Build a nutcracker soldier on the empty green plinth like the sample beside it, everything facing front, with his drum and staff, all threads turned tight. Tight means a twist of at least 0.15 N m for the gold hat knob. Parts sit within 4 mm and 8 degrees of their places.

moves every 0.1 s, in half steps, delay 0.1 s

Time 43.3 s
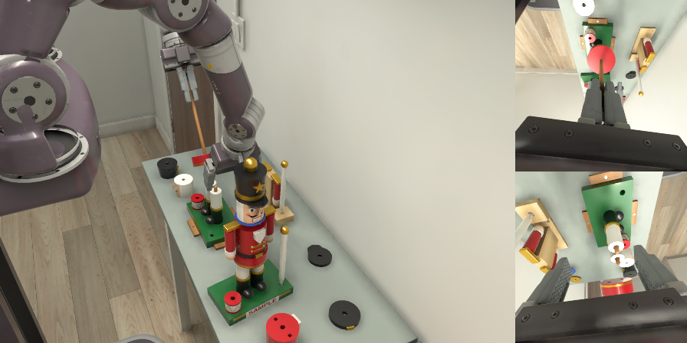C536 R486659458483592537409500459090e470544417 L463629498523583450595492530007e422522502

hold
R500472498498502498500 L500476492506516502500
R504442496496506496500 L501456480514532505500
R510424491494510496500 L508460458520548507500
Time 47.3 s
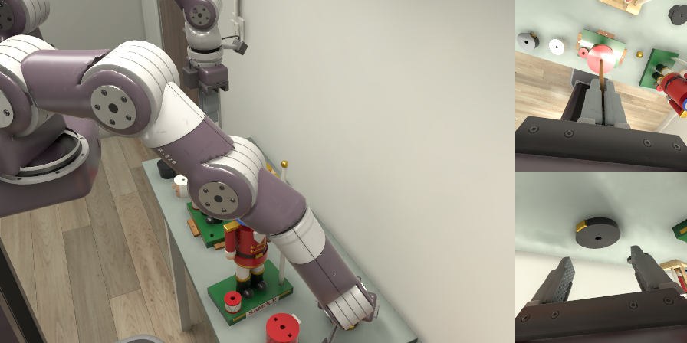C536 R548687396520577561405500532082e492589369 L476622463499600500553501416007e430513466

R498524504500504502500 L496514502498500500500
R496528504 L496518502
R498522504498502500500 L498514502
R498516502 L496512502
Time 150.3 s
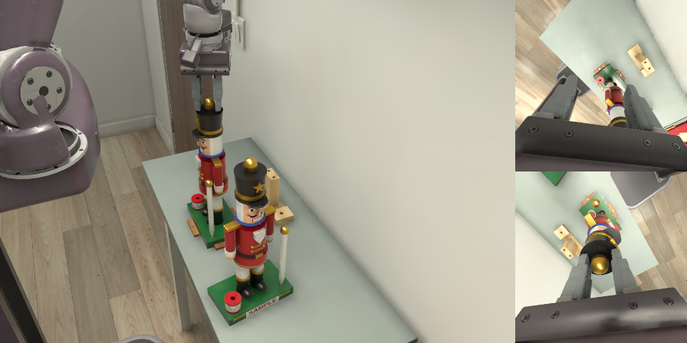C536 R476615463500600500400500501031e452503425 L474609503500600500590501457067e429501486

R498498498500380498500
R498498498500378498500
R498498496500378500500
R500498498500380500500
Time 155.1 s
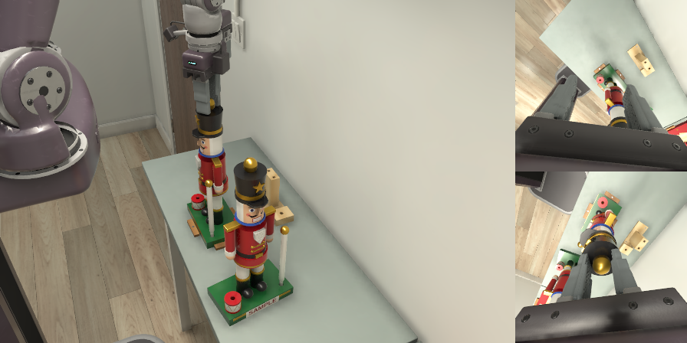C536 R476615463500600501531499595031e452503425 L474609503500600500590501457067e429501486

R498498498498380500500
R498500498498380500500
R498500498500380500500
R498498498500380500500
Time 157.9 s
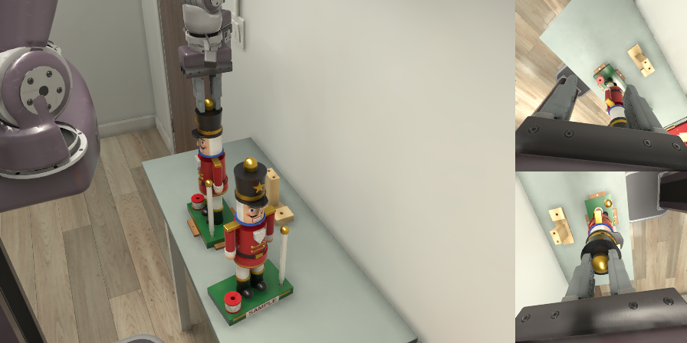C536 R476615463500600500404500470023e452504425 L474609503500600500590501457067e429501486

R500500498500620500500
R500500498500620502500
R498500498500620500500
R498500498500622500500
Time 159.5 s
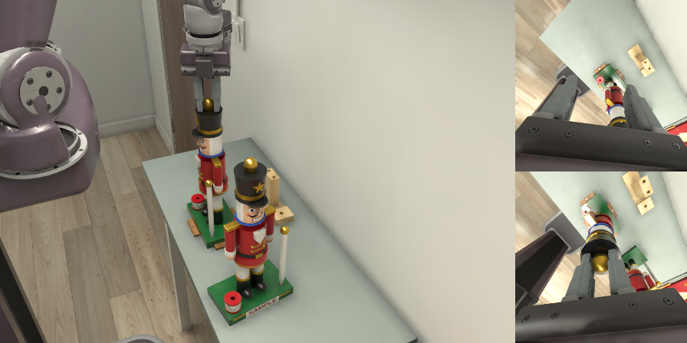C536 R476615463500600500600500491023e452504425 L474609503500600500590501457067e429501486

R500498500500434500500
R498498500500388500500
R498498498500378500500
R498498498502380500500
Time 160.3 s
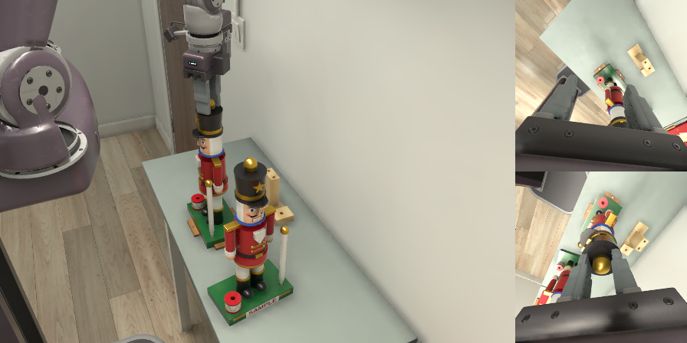C536 R476615463500600500531500595031e452504425 L474609503500600500590501457067e429501486

R498500496500380498500
R498498498500380498500
R498498498500380500500
R498498498498380500500
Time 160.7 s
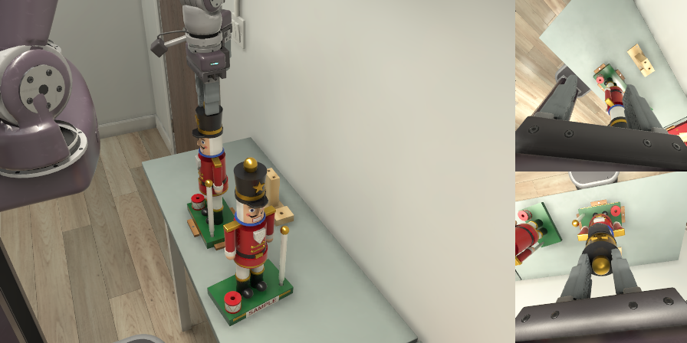C536 R476615463500600500446500584031e452503425 L474609503500600500590501457067e429501486

R500498498498380500500
R498498498500380500500
R498500496500380500500
R498500496500380500500
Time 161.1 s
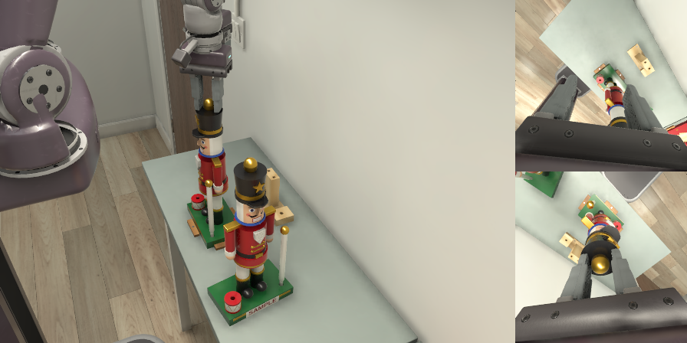C536 R476615463500600500401500511031e452504425 L474609503500600500590501457067e429501486

R500498498500380500500
R500498498500380500500
R498498498500378498500
R498498498500380498500
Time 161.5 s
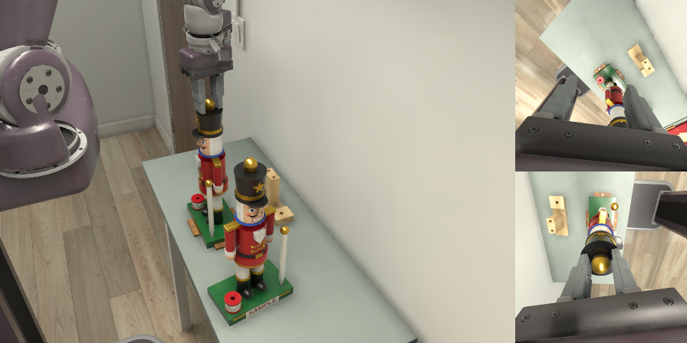C536 R476615463500600500421500439031e452504425 L474609503500600500590501457067e429501486

R498498498500380500500
R500498496500378500500
R500498496500380500500
R498498498500380500500
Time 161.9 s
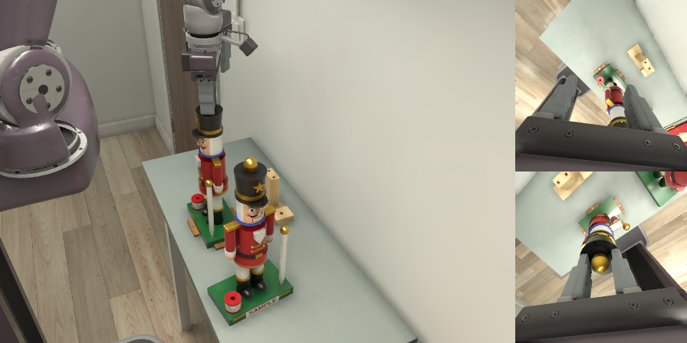C536 R476615463500600500498500400031e452504425 L474609503500600500590501457067e429501486

R498498500500390500500
R498500498500430500500
R498500498500472500500
hold
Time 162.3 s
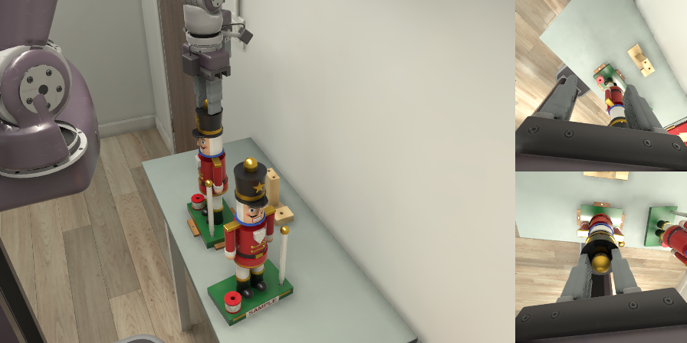C536 R476615463500600500567500426031e452504425 L474609503500600500590501457067e429501486

hold
R500498498500550500488
R498498498502600500500
R498498498502620500500
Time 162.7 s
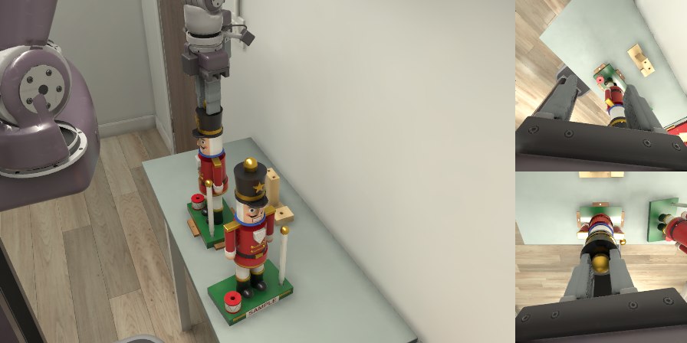C536 R477615463500600500549500413023e452504425 L474609503500600500590501457067e429501486

R498498496500622500500
R498498498500622500500
R498498498500622500495
R498498498500620500500
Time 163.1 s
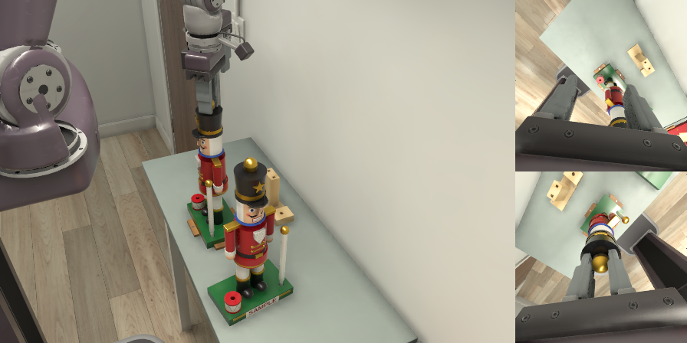C536 R476615463500600500462500407023e452504425 L474609503500600500590501457067e429501486

R498498498500620500500
R498498498500620500500
R498498498500620500500
R498498498500620500500
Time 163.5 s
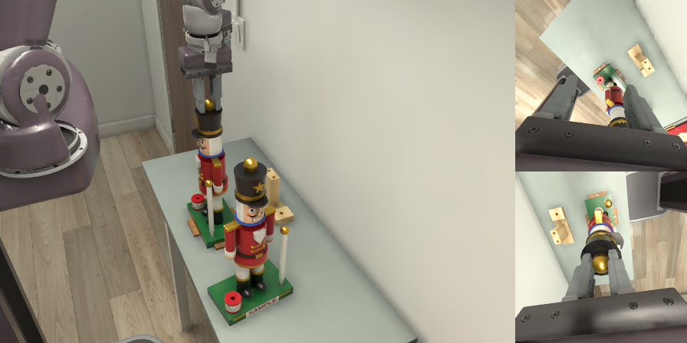C536 R476615463500600500404500471023e452504425 L474609503500600500590501457067e429501486

R498498498500620500500
R500498498502620500500
R500498498502620500500
R498498498500620500500
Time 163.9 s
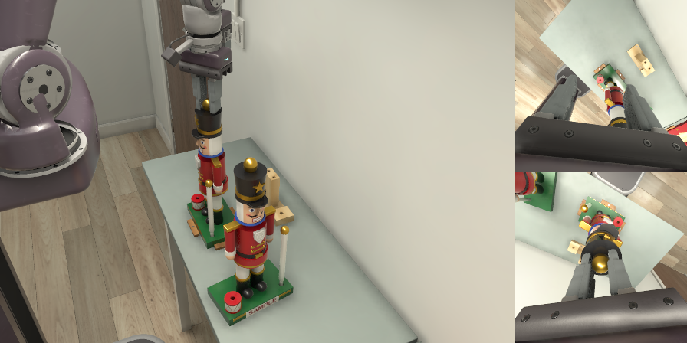C536 R476615463500600500416500555023e452504425 L474609503500600500590501457067e429501486

R498498498500622500500
R498498498502620500500
R500498498502620500500
R500498498502622500500
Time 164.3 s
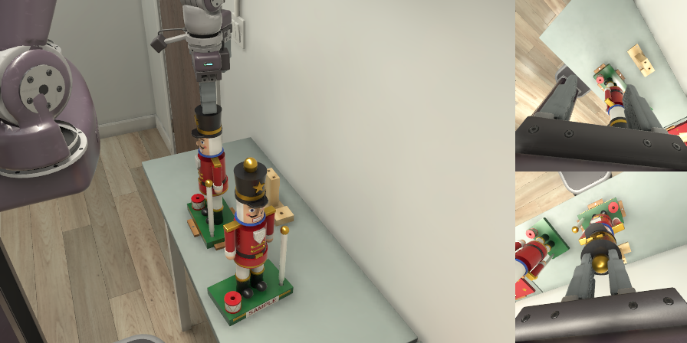C536 R476615463500600500490500599023e452504425 L474609503500600500590501457067e429501486

R498498498500620500500
R498498498500622500500
R498500498502620500500
R498500496502620500500
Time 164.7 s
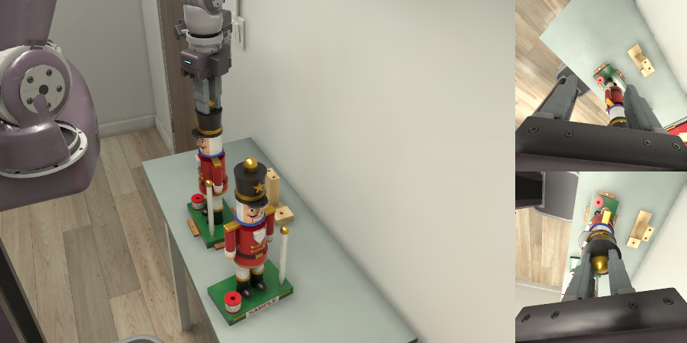C536 R477615463500600500571500570023e452504425 L474609503500600500590501457067e429501486

R498500496500620500500
R498498498500620500500
R498498498500604500510
R498498498500522500508
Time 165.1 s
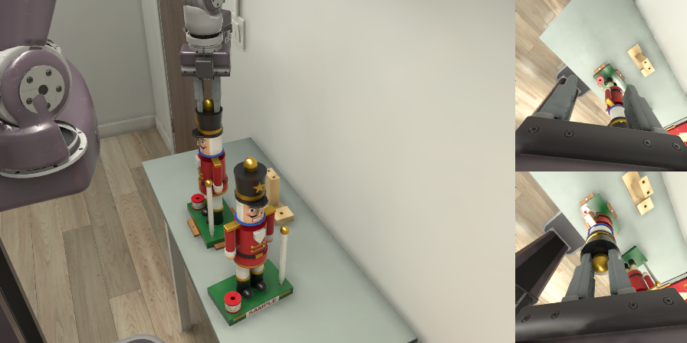C536 R477615463500600500600500491026e452504425 L474609503500600500590501457067e429501486

R498500498500436500500
R498500498500392500500
R498498498500382500500
R498498498500382500500
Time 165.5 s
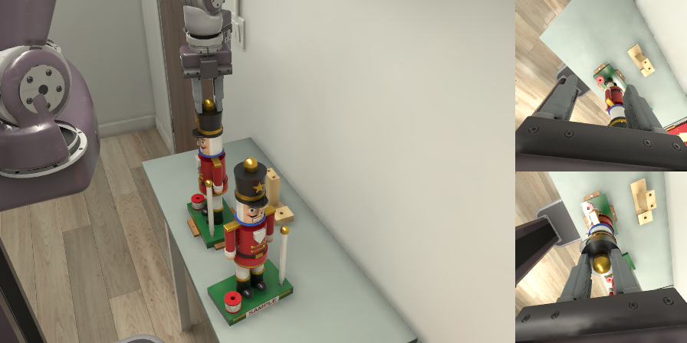C536 R476615463500600500594500534031e452504425 L474609503500600500590501457067e429501486

R498498498500382500500
R498498498500382500500
R498498498500382500500
R498498498500382500500
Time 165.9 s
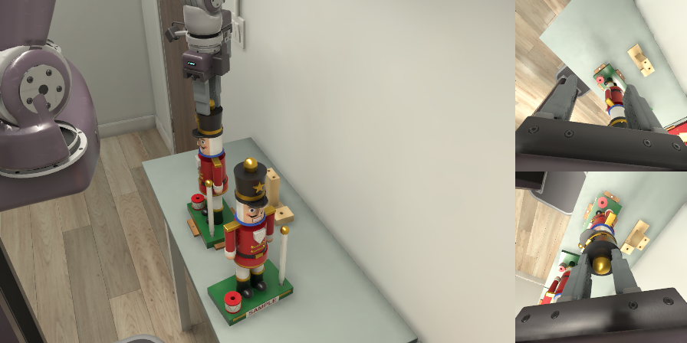C536 R476615463500600500545500590031e452504425 L474609503500600500590501457067e429501486

R498498498500382500500
R500498498500382500500
R500498498500382500500
R498498498500382500500
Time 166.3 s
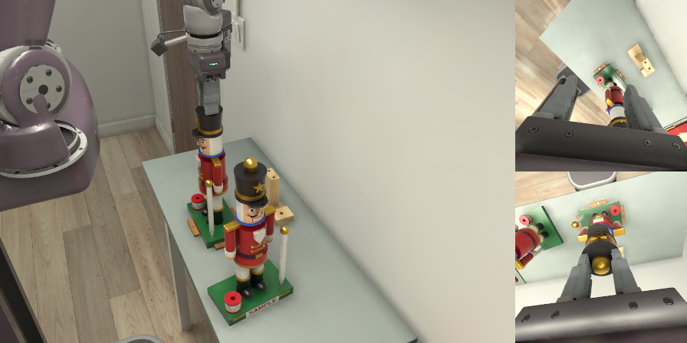C536 R476615463500600500451500587031e452504425 L474609503500600500590501457067e429501486

R498498496500382500500
R498500496500382498500
R498500498500382498500
R498498498500382500500
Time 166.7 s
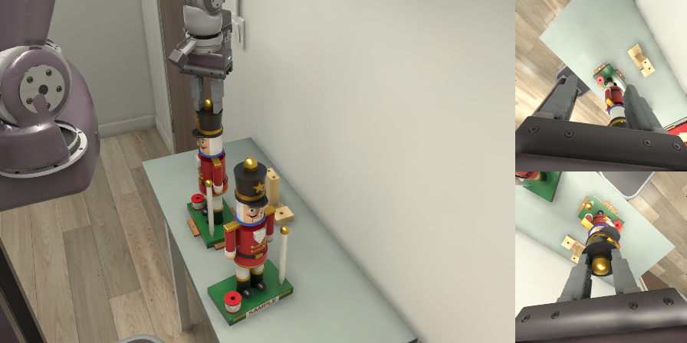C536 R476615463500600500402500519031e452504424 L474609503500600500590501457067e429501486

R498498498500384500500
R500498498500384500500
R500498498500382498500e504496506 Le502502500
R498498498500382498500
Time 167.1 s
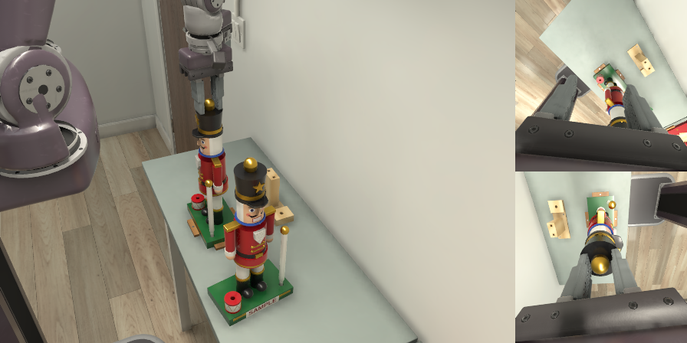C536 R476615463500600500422500438031e452504424 L474609503500600500590501457067e429501486

R498498498500382500500
R498498496500382500500
R500498498500382498500
R500498498500382498500
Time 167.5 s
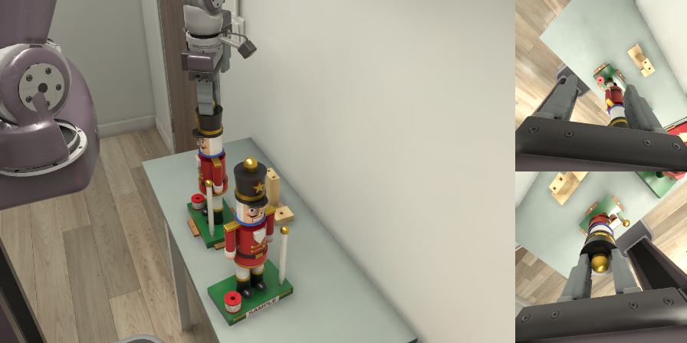C536 R476615463500600500497500400031e452503425 L474609503500600500590501457067e429501486

R498498498500398500469
R498498498500480500500
R498500498500566500500
R498500498500608500500
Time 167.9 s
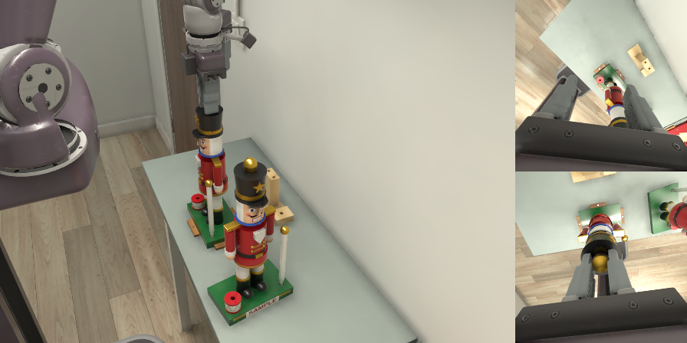C536 R476615463500600500543500410023e452504425 L474609503500600500590501457067e429501486

R498500498502616500500
R498500498502620500500
R498500498500620500500
R500500498500616500500
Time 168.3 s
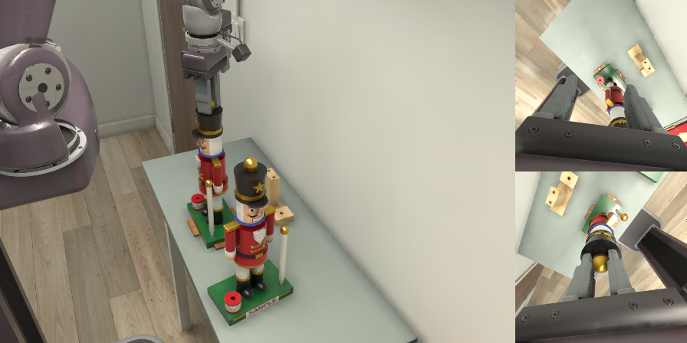C536 R476615463500600500453500412023e452504425 L474609503500600500590501457067e429501486

R500500498500618500500
R498500498500618500500
R498500496500618500500
R498500496502618500500
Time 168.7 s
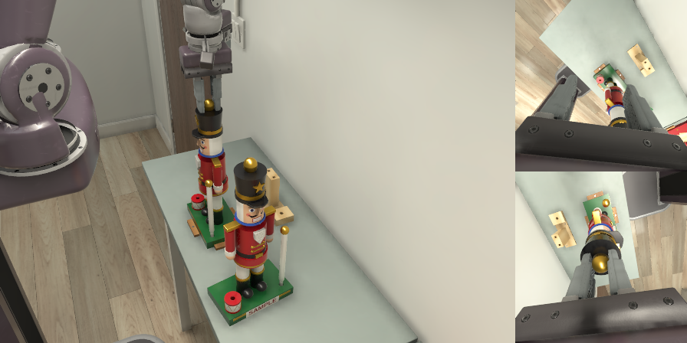C536 R476615463500600500402500478023e452504425 L474609503500600500590501457067e429501486

R498500498502618500500
R498500498500618500500
R500500498500618500500
R500500498500618500500
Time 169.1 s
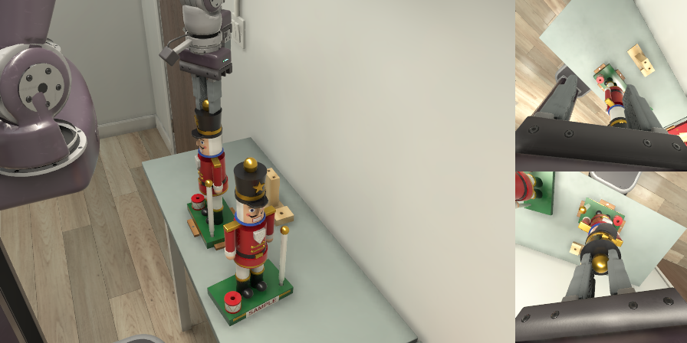C536 R476615463500600500420500561023e452504425 L474609503500600500590501457067e429501486

R500500498500618500500
R498500498500618500500
R498500496500618500500
R498500498502620500500
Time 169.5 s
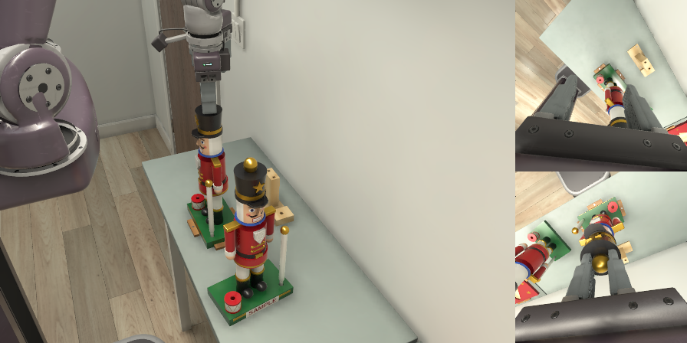C536 R476615463500600500483500599023e452504425 L474609503500600500590501457067e429501486

R498500498502620500500
R498500498500618500500
R500500498500618500500
R500500498500620500500
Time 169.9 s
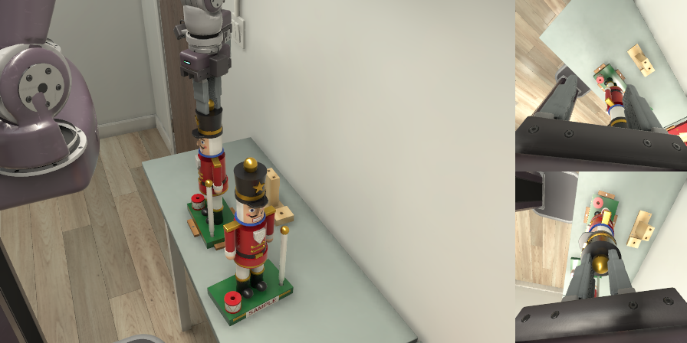C536 R476615463500600500572500570023e452504425 L474609503500600500590501457067e429501486

R498500496500620500500
R498500496500620500500
R500498498500610500500
R500498498500572498500
